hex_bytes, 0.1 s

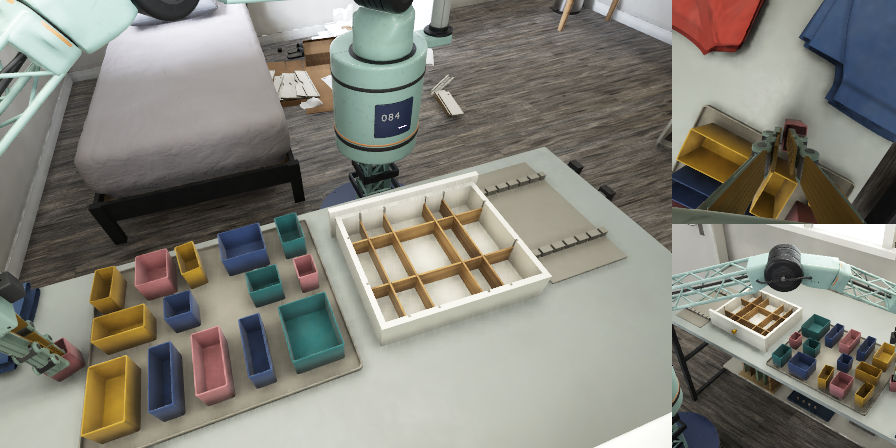R -547 643 272, 0 100 0, -64 0 77, 13. Camera 713, -4 75 66, 100 5 0

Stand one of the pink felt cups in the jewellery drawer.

8027FF805800800800FFE
